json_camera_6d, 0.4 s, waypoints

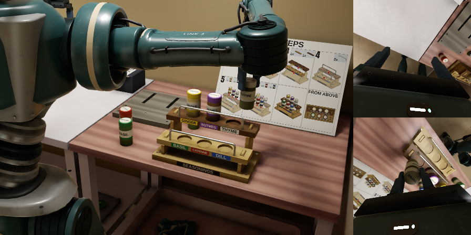R 194 -90 1064, -1 89 46, -85 23 -47, 39. L -402 -288 1291, -2 89 45, 99 9 -14, 110. Base. Camera 1446, 2 -89 -45
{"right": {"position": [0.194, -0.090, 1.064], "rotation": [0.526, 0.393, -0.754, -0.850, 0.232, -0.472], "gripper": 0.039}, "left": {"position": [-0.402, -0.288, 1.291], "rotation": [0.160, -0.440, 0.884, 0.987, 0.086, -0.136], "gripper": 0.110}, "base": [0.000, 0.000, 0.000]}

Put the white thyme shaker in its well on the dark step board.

{"right": {"position": [0.164, -0.090, 1.071], "rotation": [0.588, 0.378, -0.715, -0.809, 0.251, -0.532], "gripper": 0.034}, "left": {"position": [-0.402, -0.289, 1.291], "rotation": [0.160, -0.440, 0.883, 0.987, 0.086, -0.136], "gripper": 0.110}, "base": [0.000, 0.000, 0.000]}
